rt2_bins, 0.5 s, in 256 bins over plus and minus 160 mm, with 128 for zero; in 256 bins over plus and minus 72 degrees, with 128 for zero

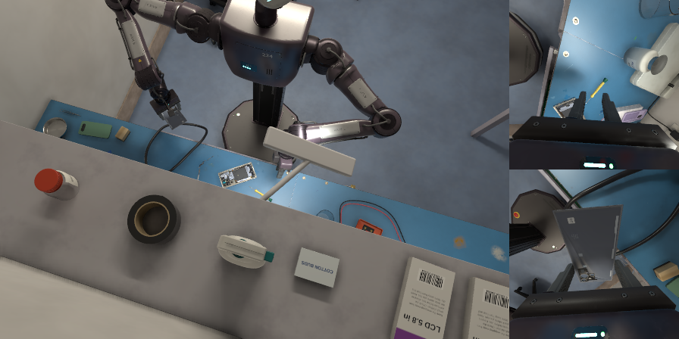R 285 -355 135, 0 0 -100, 78 -63 0, 75. L 412 177 135, 39 -5 -92, 89 29 36, 30. Base. Camera 808 186 1459, -27 -8 -96, -29 96 0

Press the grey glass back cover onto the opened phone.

0 144 166 152 145 112 153 86 127 112 162 89 139 144 100 128 128 128
